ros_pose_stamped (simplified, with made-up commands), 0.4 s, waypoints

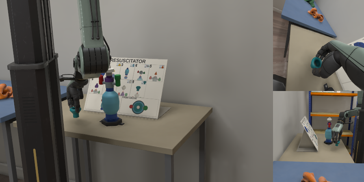R -50 333 843, 0 0 -100, -42 91 0, 46, tips 19 23 149, 31 89 150, 8 89 150, -13 50 69. Base. Camera 247 -1263 1328, 0 97 -25, 100 -1 -4
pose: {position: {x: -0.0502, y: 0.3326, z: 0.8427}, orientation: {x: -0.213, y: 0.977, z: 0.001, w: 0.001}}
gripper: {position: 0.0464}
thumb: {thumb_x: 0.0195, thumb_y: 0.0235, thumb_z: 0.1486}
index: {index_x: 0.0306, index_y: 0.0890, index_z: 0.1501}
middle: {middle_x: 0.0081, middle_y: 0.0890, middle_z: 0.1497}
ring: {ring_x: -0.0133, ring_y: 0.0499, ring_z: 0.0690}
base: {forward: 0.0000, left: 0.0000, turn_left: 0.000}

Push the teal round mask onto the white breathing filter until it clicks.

pose: {position: {x: -0.0165, y: 0.3296, z: 0.9331}, orientation: {x: -0.217, y: 0.976, z: 0.001, w: -0.003}}
gripper: {position: 0.0318}
thumb: {thumb_x: 0.0218, thumb_y: 0.0547, thumb_z: 0.1404}
index: {index_x: 0.0287, index_y: 0.0723, index_z: 0.1468}
middle: {middle_x: 0.0079, middle_y: 0.0742, middle_z: 0.1456}
ring: {ring_x: -0.0133, ring_y: 0.0509, ring_z: 0.0670}
